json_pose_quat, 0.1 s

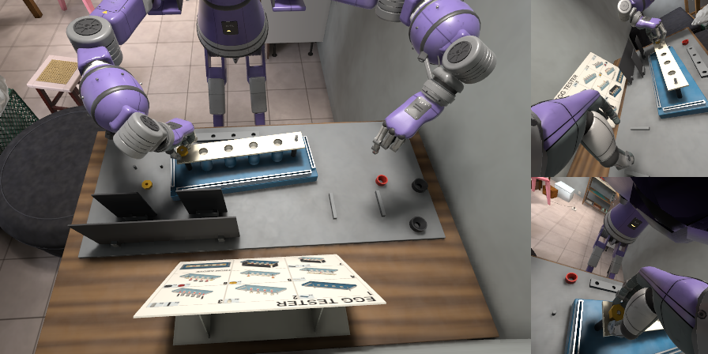R 523 -132 144, 0 0 -100, -91 41 0, 25, tips 15 25 125, 24 65 125, 7 65 126, -10 40 66. L 592 377 233, 1 0 -100, -53 85 -1, 35, tips 15 -13 125, 15 -81 125, 6 -43 74, -10 -40 66. Base. Camera 989 58 797, -49 4 -87, 6 100 1
{"right": {"position": [0.523, -0.132, 0.144], "rotation": [0.001, 0.543, -0.839, -0.002], "gripper": 0.025, "thumb": [0.015, 0.025, 0.125], "index": [0.024, 0.065, 0.125], "middle": [0.007, 0.065, 0.126], "ring": [-0.010, 0.040, 0.066]}, "left": {"position": [0.592, 0.377, 0.233], "rotation": [0.003, -0.275, 0.961, -0.003], "gripper": 0.035, "thumb": [0.015, -0.013, 0.125], "index": [0.015, -0.081, 0.125], "middle": [0.006, -0.043, 0.074], "ring": [-0.010, -0.040, 0.066]}, "base": [0.000, 0.000, 0.000]}

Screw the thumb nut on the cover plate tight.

{"right": {"position": [0.523, -0.133, 0.143], "rotation": [0.001, 0.504, -0.863, -0.003], "gripper": 0.023, "thumb": [0.015, 0.025, 0.124], "index": [0.024, 0.063, 0.125], "middle": [0.007, 0.063, 0.125], "ring": [-0.010, 0.041, 0.066]}}
